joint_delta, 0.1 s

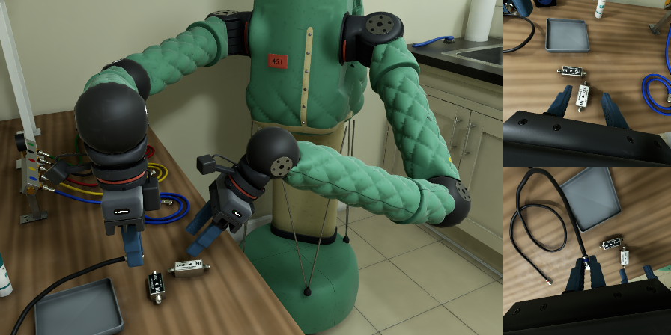R joints 86 7 -69 47 -107 102 97, 1033 1 139, 0 0 -100, -86 -51 0, 12. L joints 54 25 -42 96 -114 78 -13, 891 21 74, 31 -59 -74, -88 -47 0, 55. Torso joints 552. Camera 1458 335 534, -84 -30 -45, -33 94 -1

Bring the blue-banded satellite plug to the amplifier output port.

R501499500498500500499488 L499496497495495496500500
